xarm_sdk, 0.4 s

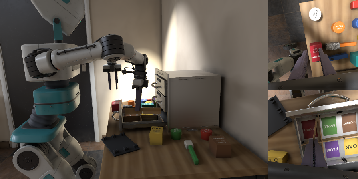R 460 -55 109, -9 2 -100, 33 95 -1, 3. L 330 329 160, 0 0 -100, 100 -3 0, 34. Base. Camera 354 -1058 417, 9 98 -20, 99 -10 -4
right.set_servo_cartesian([460.3, -54.9, 109.4, -179.4, -5.2, 160.9])
right.set_gripper_position(19)
left.set_servo_cartesian([329.6, 329.0, 159.5, 179.8, 0.0, 88.5])
left.set_gripper_position(225)
base.move(0.0, 0.0, 0.0)

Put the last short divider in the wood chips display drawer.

right.set_servo_cartesian([458.4, 27.2, 107.1, -179.9, -6.9, 173.7])
right.set_gripper_position(0)
left.set_servo_cartesian([329.5, 329.1, 159.3, 179.8, 0.0, 88.5])
base.move(0.1, 0.0, 0.0)
